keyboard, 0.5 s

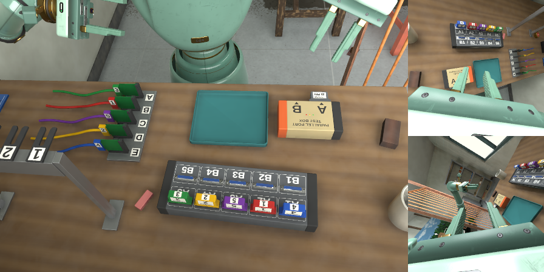R -211 400 550, 96 10 -25, -24 78 -59, 49. L 179 454 470, -45 82 -35, -85 -26 46, 34. Camera 724, -9 83 54, 99 11 0

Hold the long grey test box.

R> d101 f23 s73 i16 e11 j17 L> a4 f41 s53 k4 e19 l1
